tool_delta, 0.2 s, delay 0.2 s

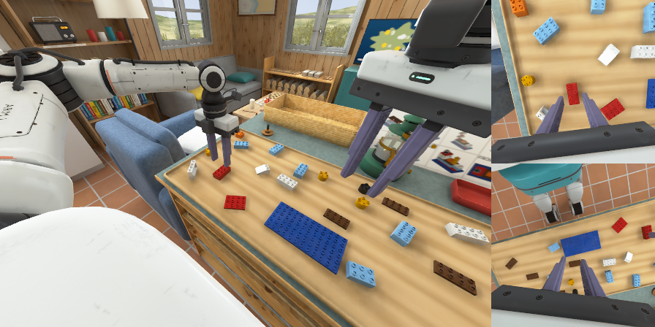R 189 192 185, 0 100 0, -48 0 88, 36. L -85 358 434, 0 100 0, 82 0 -57, 46. Base. Camera 432, 0 65 76, 100 0 0

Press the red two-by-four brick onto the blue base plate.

R459469519500500536494 L500500503500500500500 B500500500
